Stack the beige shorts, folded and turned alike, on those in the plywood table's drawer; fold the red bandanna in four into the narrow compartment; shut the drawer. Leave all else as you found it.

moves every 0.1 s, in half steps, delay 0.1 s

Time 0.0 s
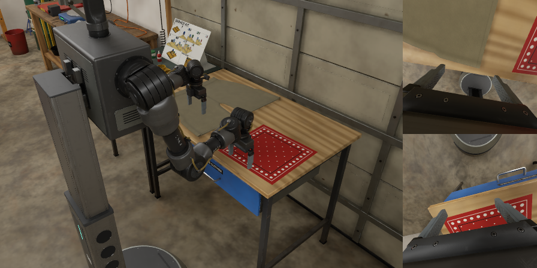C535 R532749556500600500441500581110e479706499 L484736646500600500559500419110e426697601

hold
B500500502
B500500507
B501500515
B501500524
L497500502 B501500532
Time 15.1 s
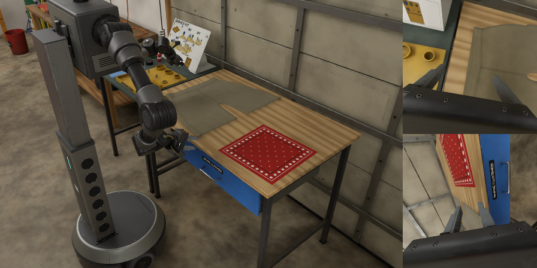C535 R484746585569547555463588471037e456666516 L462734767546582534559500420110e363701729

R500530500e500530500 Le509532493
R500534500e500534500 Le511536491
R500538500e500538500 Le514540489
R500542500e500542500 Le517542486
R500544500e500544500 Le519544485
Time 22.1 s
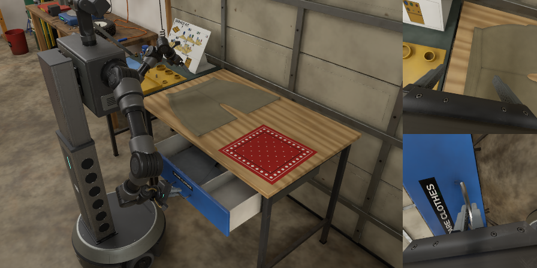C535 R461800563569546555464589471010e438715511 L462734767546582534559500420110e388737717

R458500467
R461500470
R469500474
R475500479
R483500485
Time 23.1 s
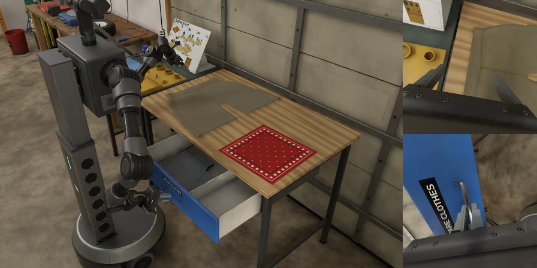C535 R452800555569547555463588471010e431715509 L462734767546582534559500420110e388737717

R491500492
R487498490
R486498488
R486498488
R486498488e484494492
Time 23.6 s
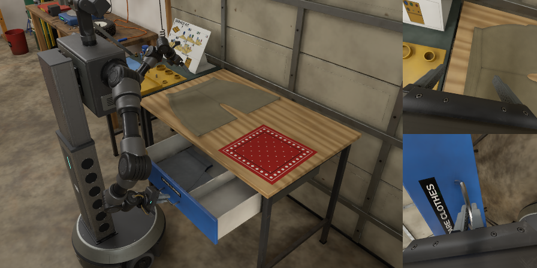C535 R450800554569547555463588471010e429715508 L462734767546582534559500420110e388737717

R486498488
R486498488
R486498488
R487498490
R487498490
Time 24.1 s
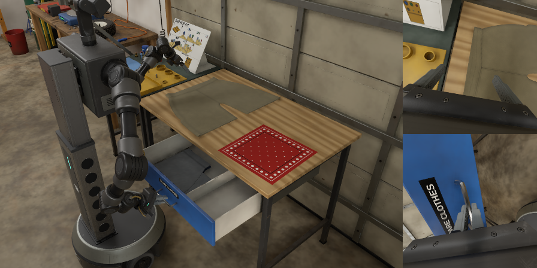C535 R447800552569547555463588471010e426714507 L462734767546582534559500420110e388737717

R487498490
R486498488e485494494
R486498488e482494494
R486498488e485494494
R487498490e486496496
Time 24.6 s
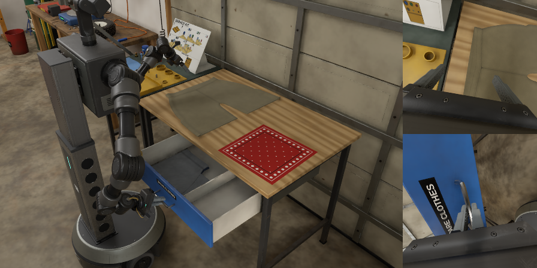C535 R445800549569547555463588471010e423714506 L462734767546582534559500420110e388737717

R487498490
R487498490
R486498488
R486498488
R486498488
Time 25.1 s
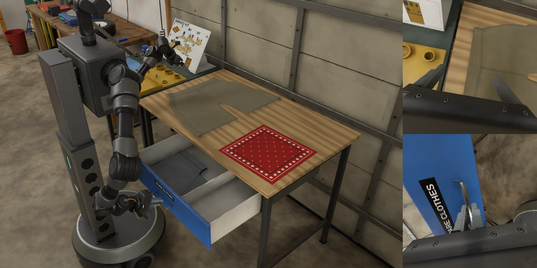C535 R443800548569547555463588471010e421714506 L462734767546582534559500420110e388737717

R487498490
R487498490e483494495
R487498490
R486498488
R486498488
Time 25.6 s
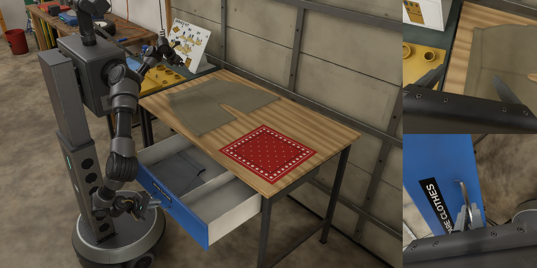C535 R440800546569547555463588471010e418713506 L462734767546582534559500420110e388737717

R486498488
R486498488
R486498488
R487498490
R487498490
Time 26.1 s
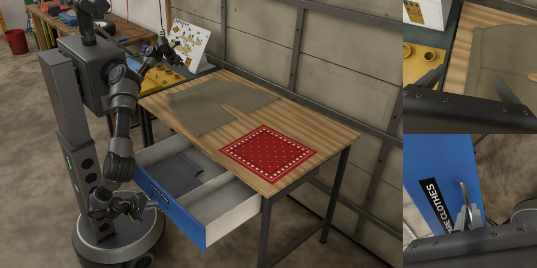C535 R438800544569547555463588471010e415713505 L462734767546582534559500420110e388737717

R487498490
R486498488
R486498488
R486498488
R487498490
